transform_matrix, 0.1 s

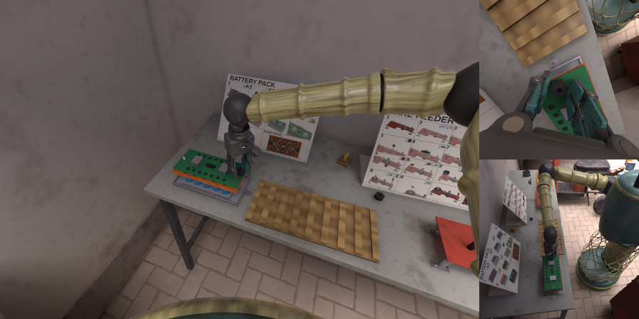R 656 133 118, 0 0 -100, -60 80 0, 37. Base. Camera 131 17 667, 71 16 -69, 21 -98 0
matrix: -0.799 -0.601 0.001 0.656 -0.601 0.799 -0.003 0.133 0.001 -0.003 -1.000 0.118; gripper: 0.037
base: 0.000 0.000 0.000

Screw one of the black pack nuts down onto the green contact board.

matrix: -0.800 -0.599 0.001 0.656 -0.599 0.800 -0.003 0.133 0.001 -0.003 -1.000 0.118; gripper: 0.009
